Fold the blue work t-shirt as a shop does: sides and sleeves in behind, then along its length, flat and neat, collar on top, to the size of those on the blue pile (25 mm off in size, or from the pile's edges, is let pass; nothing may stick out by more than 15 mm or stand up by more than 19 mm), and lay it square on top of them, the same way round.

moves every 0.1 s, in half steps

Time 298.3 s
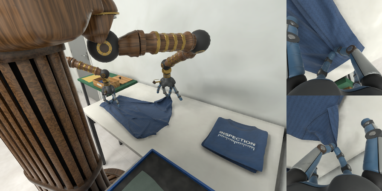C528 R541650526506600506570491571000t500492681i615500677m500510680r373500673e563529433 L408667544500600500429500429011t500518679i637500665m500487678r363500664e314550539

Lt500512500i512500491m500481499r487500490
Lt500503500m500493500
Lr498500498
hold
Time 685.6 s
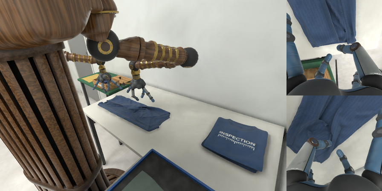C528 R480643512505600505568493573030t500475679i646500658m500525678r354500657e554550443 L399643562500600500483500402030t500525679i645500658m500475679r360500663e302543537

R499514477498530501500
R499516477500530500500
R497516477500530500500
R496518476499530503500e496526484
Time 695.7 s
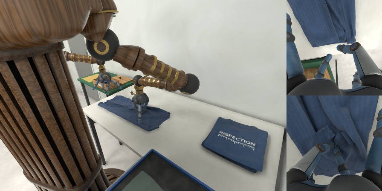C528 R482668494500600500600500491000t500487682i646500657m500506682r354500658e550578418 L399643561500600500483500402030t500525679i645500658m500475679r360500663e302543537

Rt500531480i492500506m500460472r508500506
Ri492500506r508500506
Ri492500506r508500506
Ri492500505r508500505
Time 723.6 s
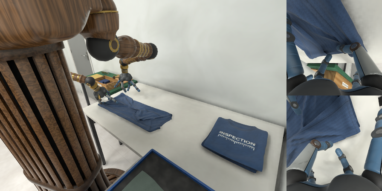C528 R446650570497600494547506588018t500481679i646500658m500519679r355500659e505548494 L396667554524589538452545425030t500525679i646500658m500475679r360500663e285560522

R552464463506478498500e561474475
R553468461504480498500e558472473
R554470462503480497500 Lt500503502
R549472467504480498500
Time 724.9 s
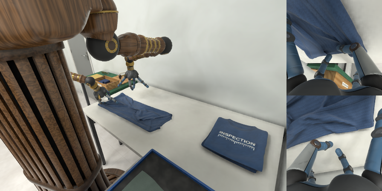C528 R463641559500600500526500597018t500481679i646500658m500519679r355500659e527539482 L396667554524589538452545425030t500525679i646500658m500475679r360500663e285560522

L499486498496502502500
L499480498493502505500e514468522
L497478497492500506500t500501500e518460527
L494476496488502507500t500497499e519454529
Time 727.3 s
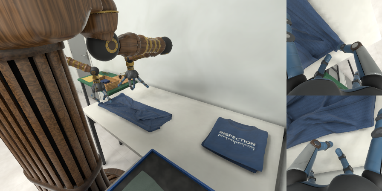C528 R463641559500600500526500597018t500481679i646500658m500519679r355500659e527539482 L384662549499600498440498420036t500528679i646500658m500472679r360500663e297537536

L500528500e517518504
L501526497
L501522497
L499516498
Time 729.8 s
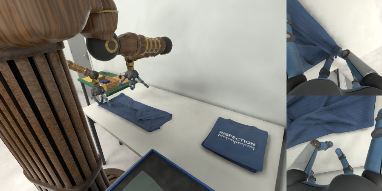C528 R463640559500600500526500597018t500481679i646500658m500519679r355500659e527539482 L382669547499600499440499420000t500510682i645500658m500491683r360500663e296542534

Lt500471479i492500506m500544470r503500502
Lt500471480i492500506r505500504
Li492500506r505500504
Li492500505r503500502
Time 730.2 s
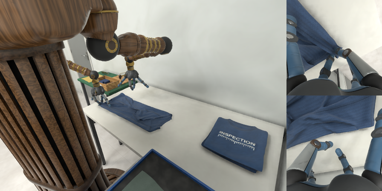C528 R463641559500600500526500597018t500481679i646500658m500519679r355500659e527539482 L382669547499600499440499420000t500510682i636500665m500493683r368500669e296542534

Li492500505r502500501
Li492500505r502500501
Li492500505r503500502
Li492500505r505500503
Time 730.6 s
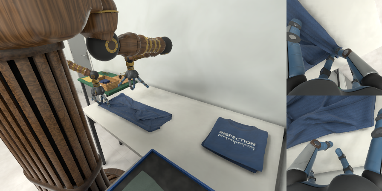C528 R463641559500600500526500597018t500481679i646500658m500519679r355500659e527539482 L382669547499600499440499420000t500510682i627500671m500493683r370500670e296542534

L498496494498500501500i491500505r505500503
L495490493i491500504r503500502
L495484493499500503500i493500503r503500501
L496480495497500503500e508482508
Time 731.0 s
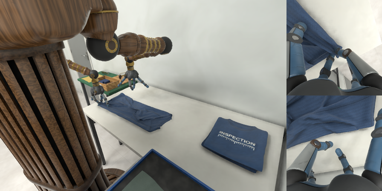C528 R463641559500600500526500597018t500481679i646500658m500519679r355500659e527539482 L381667546498600497440497420000t500510682i616500676m500493683r376500674e295540534

L497478497
L498476496r504500502
L498474496498500501500r506500503
L500472500
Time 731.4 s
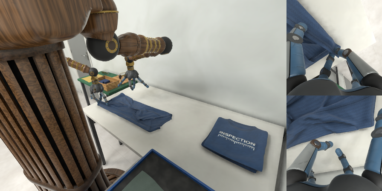C528 R463640559500600500526500597018t500481679i646500658m500519679r355500659e527539482 L380662546497600496440495420000t500510682i616500677m500493683r381500676e295536535

L502468506502500499500
L506468508504500498500r503500501
L509474511505500496500
L512480514507500495500
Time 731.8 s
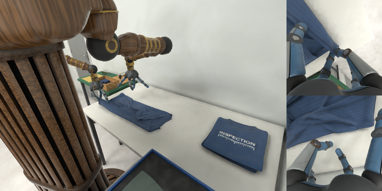C528 R463641559500600500526500597018t500481679i646500658m500519679r355500659e527539482 L382656549500600499440499420000t500510682i616500677m500493683r385500677e293533535

L514490518510502494500e503498501
L517498519511502491500e500500500
L518504518513502490500
L518506518515502489500
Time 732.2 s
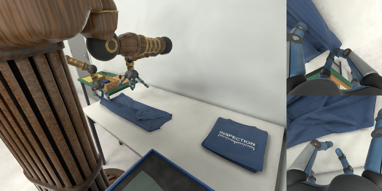C528 R463641559500600500526500597018t500481679i646500658m500519679r355500659e527539482 L386656553506600508439510421000t500510682i616500677m500493683r385500677e292533534

L518508516513502490500
L516510513511502491500
L515512511511502491500
L513514510512502493500
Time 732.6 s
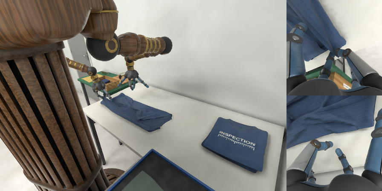C528 R463641559500600500526500597018t500481679i646500658m500519679r355500659e527539482 L389658557512598515439519423000t500510682i616500677m500492683r385500677e291537533

L509514507510500494500
L509516505508500494500
L506514504507502495500
L505510502505502496500
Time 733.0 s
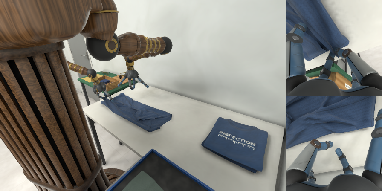C528 R463641559500600500526500597018t500481679i646500658m500519679r355500659e527539482 L391662559516597520439526425000t500510682i616500677m500492683r385500677e289542531

L504506500503500497500
hold
L499498498
hold
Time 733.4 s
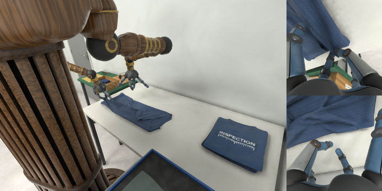C528 R463641559500600500526500597018t500481679i646500658m500519679r355500659e527539482 L391663559518596521440528425000t500510682i616500677m500492683r385500677e289544530

Rt500498500m500503500 Lm500542471r499500500
R505498496500496500500t500492500m500508500 L504504498502500499500t500482487i508500497m500528482r492500496
R509496496500494500500t500488500m500512500 L504510498504500498500t500504496i520500489m500499496r483500491e507510501
R513496495500492500500 L504510498504500498500t500517497i523500486m500480496r477500486
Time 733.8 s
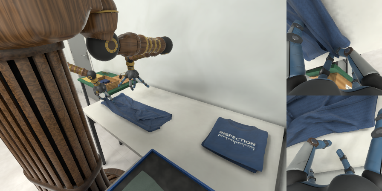C528 R464640558500600500523500597035t500472679i646500658m500527679r355500659e528538481 L392664559518596523440529426000t500512679i628500671m500493681r374500672e289545530

R517496493500490500500e504494498 L506506498504500498500t500520499i518500488m500476497r484500490
R519496494500490500500 L506506498503500497500t500518500i514500489m500473499r485500489
R519496494502490499500 L504504498t500507500m500487500r490500492
R520496492500488500500 L503502501502500499500t500501500m500497500
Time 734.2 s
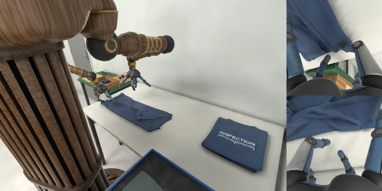C528 R468640557500600500515500599042t500469679i646500658m500531679r355500659e530537480 L392666560520595524440531426043t500531678i645500659m500468678r356500659e289547529

R523494493500486500500 L504502500502500499500
R523494493500486500500 L504502500502500499500t500499500
R522496491500486500500 L505500502502500499500t500499500
R525496492500486500500 L505500502
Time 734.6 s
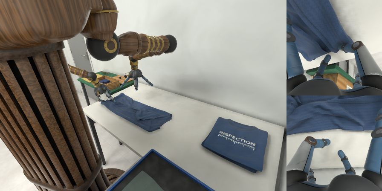C528 R473639556500600500504500600042t500469679i646500658m500531679r355500659e533536477 L393666561520595525440532426040t500530679i646500658m500470679r354500658e289548529

R525494492500486500500 L506500504
R523494493500486500500e507494495 L509498507
R523496493500486500500e507492495 L512496508
R521496493500486500500 L513498510
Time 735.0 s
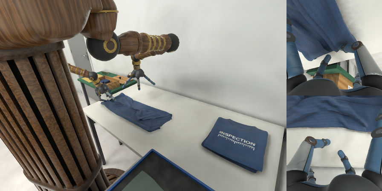C528 R477638555500600500494500600042t500469679i646500658m500531679r355500659e536534474 L395666562520595525441532426040t500530679i646500658m500470679r354500658e291548530

R520496492500488500500 L514498512
R518496492500490500500 L513498510
R517496493500490500500 L510496509
R513496495500492500500 L509488507498496501500
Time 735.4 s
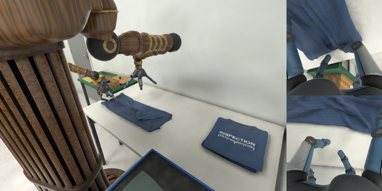C528 R482638554500600500485500599042t500469679i646500658m500531679r355500659e538534472 L398666565520595525441532426040t500530679i646500658m500470679r354500658e294548532

R509496496500494500500 L507478506495492504500
R505496496 L507470506490488508500e532472524
L506468504489486509500e537468526
L505472502488484507500
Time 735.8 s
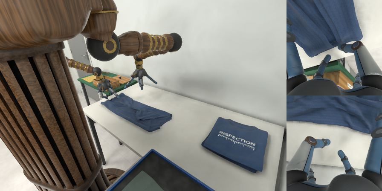C528 R483637553500600500483500598042t500469679i646500658m500531679r355500659e539533471 L399661566514597521446525420040t500530679i646500658m500470679r354500658e298543535

L502478499490484506500
L498482496492484506500
L500484494492482506500
L498484494491480504500
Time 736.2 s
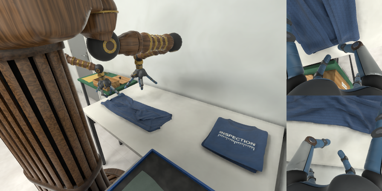C528 R483637553500600500483500598042t500469679i646500658m500531679r355500659e539533471 L399656566507599514458516411040t500530679i646500658m500470679r354500658e302541537

L497484493491480504500
L494486492493478503500
L494488490493478503500e510498504
L491486489493476503500
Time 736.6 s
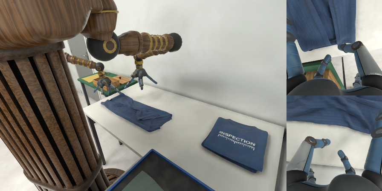C528 R483637553500600500483500598042t500469679i646500658m500531679r355500659e539533471 L397654564503600509473509404040t500530679i646500658m500470679r354500658e302541537

L493486488492476501500
L489490485492474501500
L489490483492472501500
L488490481492472501500
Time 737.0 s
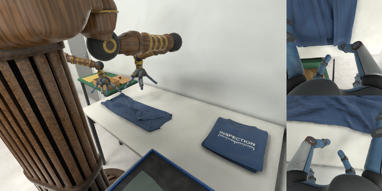C528 R483637553500600500483500598042t500469679i646500658m500531679r355500659e539533471 L395652561501600504491504401040t500530679i646500658m500470679r354500658e300542536

L486492482494472500500e494506496
L483494481494470500500e489506494
L482494477494468500500e485510491
L480494474494466500500e482514488
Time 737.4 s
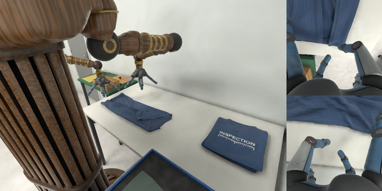C528 R483637553500600500483500598042t500469679i646500658m500531679r355500659e539533471 L391650557500600498517498402040t500530679i646500658m500470679r354500658e297543534

L481496475496468500500e479512487
L489498483497480499500e491508493
hold
hold
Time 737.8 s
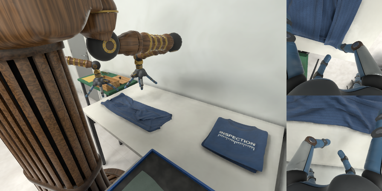C528 R483637553500600500483500598042t500469679i646500658m500531679r355500659e539533471 L389650554501600497530497405040t500530679i646500658m500470679r354500658e293544532

hold
hold
L508500503502508499500t500499500m500501500
L515500511502514499500t500497499i499500501m500504499r501500500
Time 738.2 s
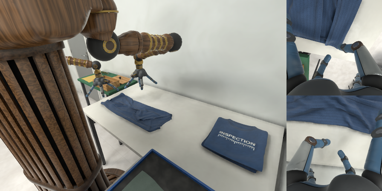C528 R483637553500600500483500598042t500469679i646500658m500531679r355500659e539533471 L390650555501600497526497403039t500529679i646500658m500470679r354500658e294544533

L520500516503518501500t500499500i501500500m500501500r500500499
L522500517503522501500t500497499i499500501m500504499r501500500
L527500519502526499500t500501501i501500500m500499501r498500499
L528502521502526499500
